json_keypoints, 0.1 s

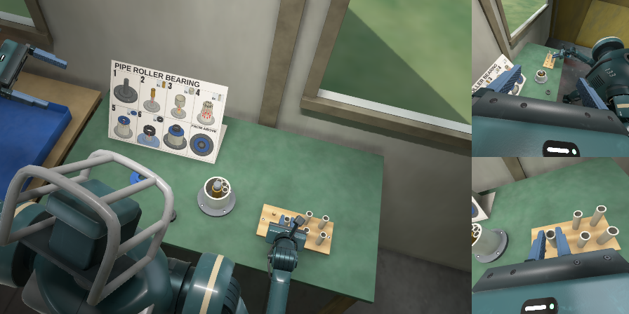R 412 -362 120, 83 1 -56, 1 -100 -1, 20. L 369 264 563, 15 -91 -40, -99 -13 -8, 110. Base. Camera -162 -266 1262, 55 9 -83, 26 -96 7
{"right": {"points": [313.1, -364.1, 187.2, 412.0, -342.2, 119.7, 412.5, -382.7, 119.4]}, "left": {"points": [351.9, 372.6, 610.9, 305.1, 255.8, 558.0, 433.7, 272.1, 567.9]}, "base": [0.0, 0.0, 0.000]}

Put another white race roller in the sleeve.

{"right": {"points": [323.0, -335.8, 206.2, 417.8, -301.6, 138.6, 423.6, -335.7, 138.4]}, "left": {"points": [352.1, 372.6, 610.8, 305.3, 255.8, 557.9, 433.9, 272.2, 567.8]}}
